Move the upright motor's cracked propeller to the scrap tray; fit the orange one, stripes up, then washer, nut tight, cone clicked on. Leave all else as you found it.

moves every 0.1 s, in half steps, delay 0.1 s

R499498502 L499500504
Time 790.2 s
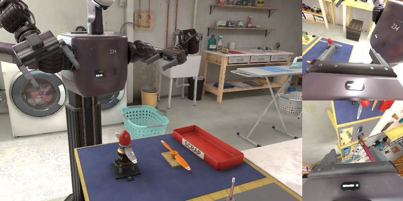C519 R437542409564567462574460554110e331528463 L504549504422537450444495583110e541552612

R499500502
Re499494504 Le499494502
Re496488507 Le498490501
R497500503e496484507 L497500503e498486501
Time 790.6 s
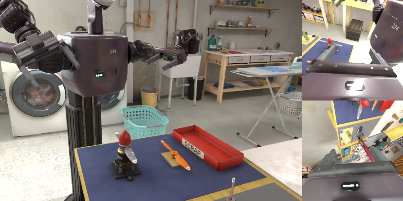C519 R437543409564567462574460554110e331527463 L505549504422537450444495583110e541552612

Re495478511 Le497482503
Re494472513 Le497480503
Re494468513 Le495476503
Re494466513 Le495472503
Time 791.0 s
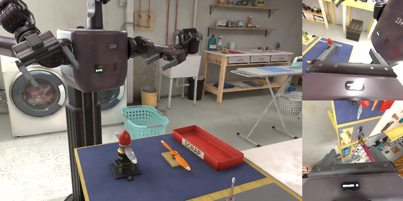C519 R437543409564567462574460554110e329522466 L504549504422537450444495583110e541548613

Re494462513 L499502502e494470505
Re496460513 Le494466505
Re497460512 Le494466505
Re497460510 Le497466503
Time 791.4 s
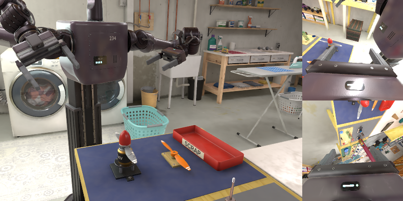C519 R437543409564567462574460554110e328514469 L504549504422537450444495583110e540542614

Re498460508 Le497464503
Re498460506 L499498504e497462503
R499498502e499464504 Le497466503
Re499470502 Le499472502
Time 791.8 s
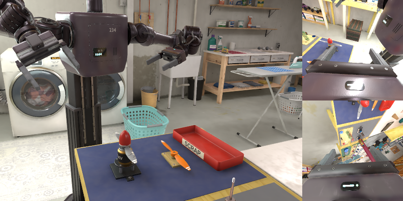C519 R437543409564567462574460554110e327505471 L504549504422537450444495583110e539534614

Re500476500 Le500476500
Re500480500 Le500480500
Re500486500 L498498501e500486500
hold
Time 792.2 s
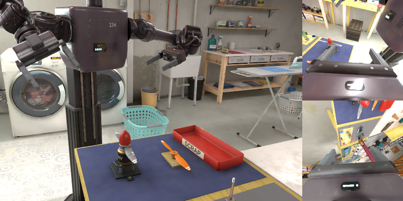C519 R437543409564567462574460554110e327499472 L504549504422537450444495583110e538529615

hold
L499498504
Re498512491
Re499532483
Re499540481
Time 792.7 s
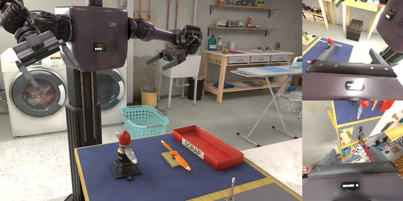C519 R437543409564567462574460554110e327500472 L504549504422537450444495583110e538528615

R498498501e501542482
Re503540482
Re504542480
Re506538481
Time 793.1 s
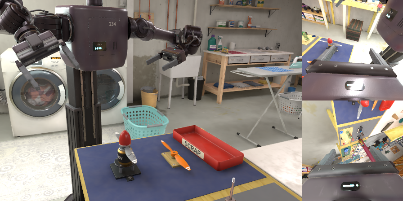C519 R437543409564567462574460554110e327509469 L504549504422537450444495583110e538528615

Re508534481
Re507532483
Re509532484
Re512534481
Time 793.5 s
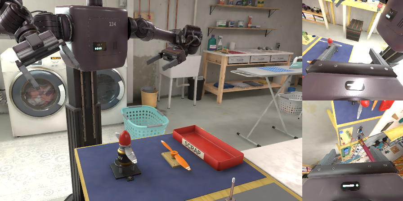C519 R437543409564567462574460554110e328517465 L504549504422537450444495583110e538528615

Re511530482
Re511530484
Re510528486
Re513526485
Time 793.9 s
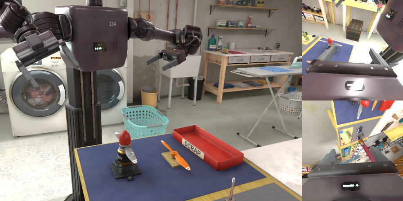C519 R437543409564567462574460554110e330524462 L504549504422537450444495583110e538528615

hold
hold
hold
hold
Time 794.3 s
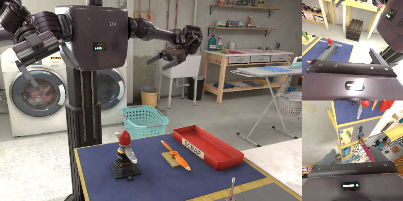C519 R437543409564567462574460554110e332528461 L504549504422537450444495583110e538527615

R499508502499498502460 L496504493502494499460
R501518502499496504460 L492510479506486495460
R502530501498496506460 L488518463509478492460
R500538500496494507500 L485524452509472490500
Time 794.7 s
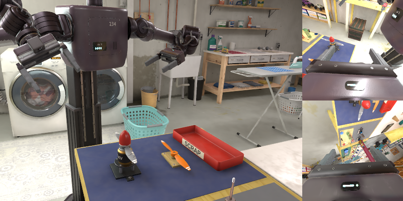C519 R437546409563568463574462556110e332528461 L503551500427540446438493578110e538529614

R502546501495492511460e501496496 L484526447512468489460
R502554501497490512460e502494494 L482526447512466489466
R502558501496490513468e500492494 L485528446512466489500
R502560499496490513500e503490488 L485530446514466489500
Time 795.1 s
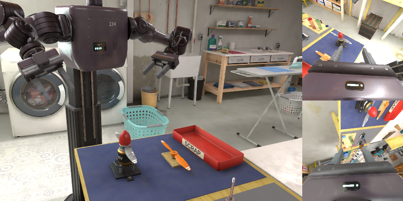C519 R438557408559572465573470561053e331527461 L500557488445551434421493560058e540537608

R504562499496488513500 L485530446514466489500
R504562501494488513500 L487528446512466487500
R502562501494490513500 L488528449512468487500
R502560501496490513500 L485528450512468489500
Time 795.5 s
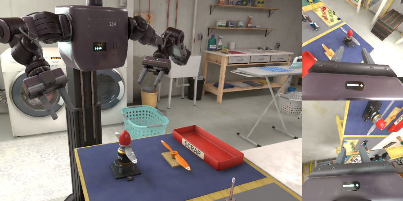C519 R439571408554577467570480569042e332524458 L497564475468562428407495538058e543549591

R504560501496490513500 L484528447514468489500
R504558501497490512500e514490473 L481530442514470489500e505498374
R502554501497490512500e516494473 L477536431512476493500e509470378
R502550501495490511500 L471542423513480498500e502462380
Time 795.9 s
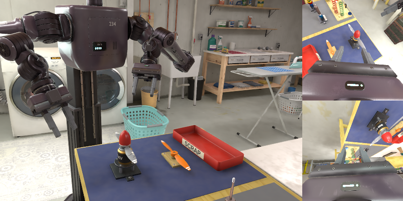C519 R440585407549581469566489574042e335520453 L493571461489571430401499515058e544553565

R503546503495492509500 L467544420513484500500e482474384
R503538503497494510500 L467542420513486500500e471474392
R501532502498494508500 L469540426511486499500e463478406
R501528502496494505500 L473534436509486498500
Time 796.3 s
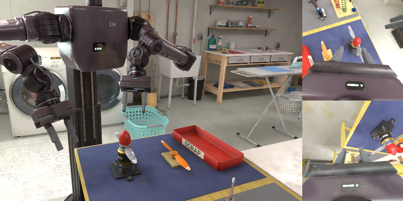C519 R441595407544584470562496579042e338518447 L486581442498577437400500503058e541546539

R501524504496494505500 L477528450508490500500
R501518504498496506500 L483522460506492502500
R503512505 L487516473504494501500
R503508503 L492510483502496501500
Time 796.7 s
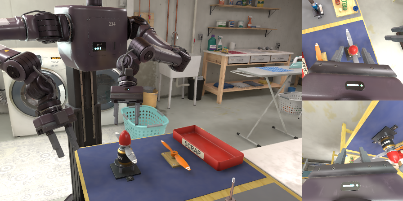C519 R441601407542586470559499581042e341517444 L481588431503581441400501495058e532545525

hold
R499498504499498502500 L498498501
L499498504
hold
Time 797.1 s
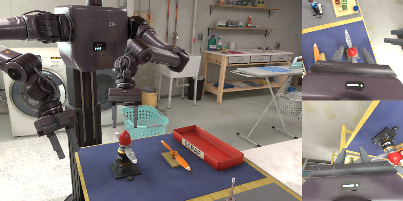C519 R441602407542586470558500581042e342516443 L480589429504581442400500494058e530545522

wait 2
L501498504
R499496504
L501496504
R501498504
hold
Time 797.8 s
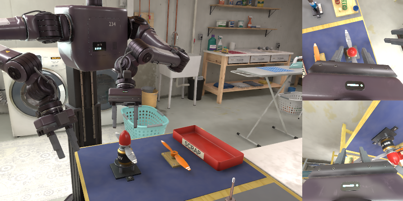C519 R441601407542586470558500581042e342516443 L480589429504581442400500494058e530545522

hold
L499518502
L499538502
L501546502
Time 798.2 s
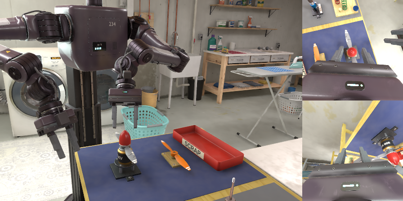C519 R441602407542586470558500581042e342516443 L480590429504581442400500494058e530545523

L501544502
L499534502
L499522502
L499510502
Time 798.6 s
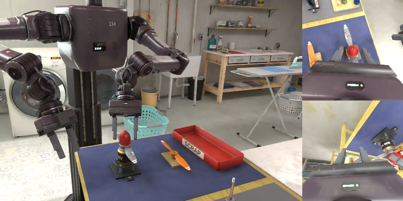C519 R441602407542586470558500581042e342516443 L480600429504581442400500494058e530548525

L499502504
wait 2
L501498502500500500460
L501498502500500500460
L499498504500500500460
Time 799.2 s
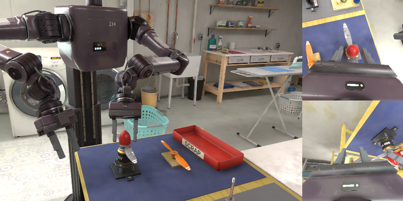C519 R441602407542586470558500581042e342516443 L480601429504581442400500494058e530549526

L499498504
hold
L501498502500500500460
L499498502500500500461
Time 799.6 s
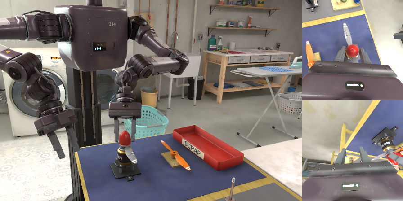C519 R441602407542586470558500581042e342516443 L480601429504581442400500494039e530549525

hold
R499498502501504498500 L499496502
R499498502511524491500 L499482502
R499498504524548482500 L501464504
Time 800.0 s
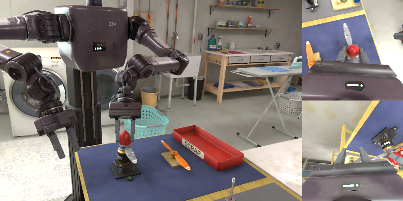C519 R441601407542586470559499580042e342516443 L480601429504582442400500494038e530549525

R499498504535570475500 L504448516
R501498504540584470500 L509446532
R501496504543590469500 L520464560
R501498502544590469500 L527486587e542496550
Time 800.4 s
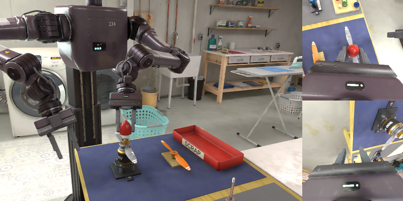C519 R441602407542586470587471539042e342516443 L481592432504581442400500494038e531546525

R501498502544590469500 L530496598e553482561
R501498504544592469500 L531500601e556466566
R499498504545592467500 L530508598e549474575
R498498501543590467500 L526518595
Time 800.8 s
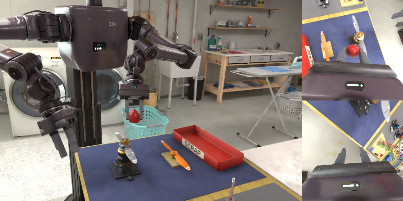C519 R441601407542586470578449463042e342516442 L488590452504581442400500494038e543543539

R498498501543590469500 L523538586
R499498502544592469500 L520558573e510526607
R501498502545590467500 L515574548
R501498502543590467500 L509584528
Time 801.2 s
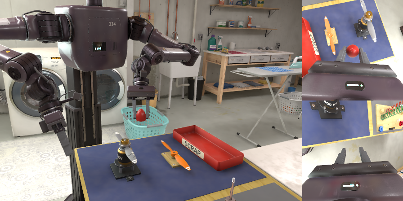C519 R441601407542586470518460410042e342516443 L493598470504582442400501494038e548545560

R499500502544592469500 L503582511
R499498502545590467500 L501572502
R499498502545590467500 L501562502
R499498502543588469500 L499552502
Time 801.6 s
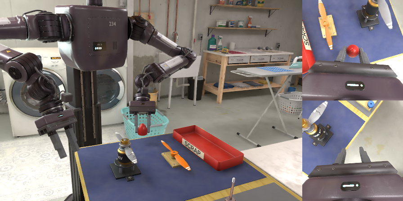C519 R441601407542586470447496415042e342516443 L494616474504582443400501494038e546549570

R499498502537576473500 L499542502
R503498505529558479500 L499534502
R511498512517530492500 L499524502
R524496517508502507500 L499514502
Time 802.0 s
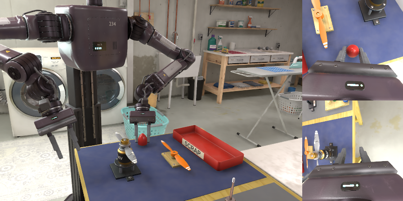C519 R441601407542586470413529461042e342516442 L494626474504582442400501494038e545551571

R540494526506488514500 L499506504
R553494532507482519500
R558492536508480521500e602470430 L501502502
R561492541508480523500e615466436
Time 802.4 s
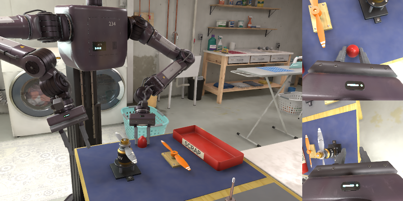C519 R449601412535591477412524458042e354513432 L494628474504582442400501494038e545551570

R563492541508478523500e621466448
R563492541510478524500e622466461
R560490538510478524500
R558490538510480522500
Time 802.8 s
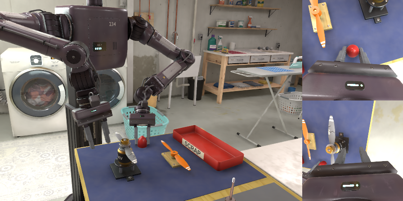C519 R463600420521597489417512445042e380505420 L494628474504582442400501494038e545552570

R553492534509482519500
R545492530506484516500
R536494525504486514500
R527496521505490512500e564480510
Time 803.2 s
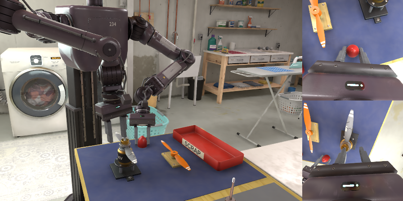C519 R475598427507600497425503434042e402502418 L494628474504581442400500494038e545552570

R519496514504494507500
R512494508501496504500
R505498506
R501500502500498500500
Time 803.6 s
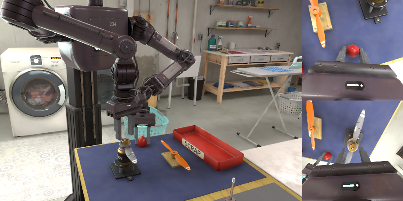C519 R480597431500600500428500430042e412499420 L494628474504581442400500494038e545552570

hold
R498498501
L499500502
hold
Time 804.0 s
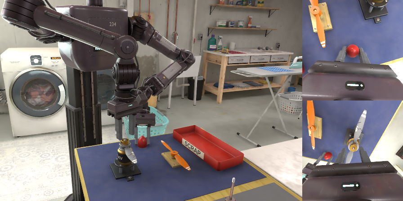C519 R480597431500600500429500430042e413499420 L494628474504581442400500494038e545552570

hold
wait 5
R499500502500502500493 L499498502500500500520
R499502502500506500500
R498506501500510500500
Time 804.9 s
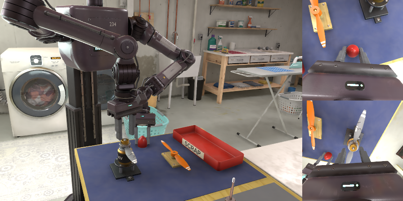C519 R480597431500600500428500431042e413499420 L494628474504582442400500494038e545552570

R498510499500516500500
R498512499500522500500
R498512501500522500500 L498500501
R498512501500518500500
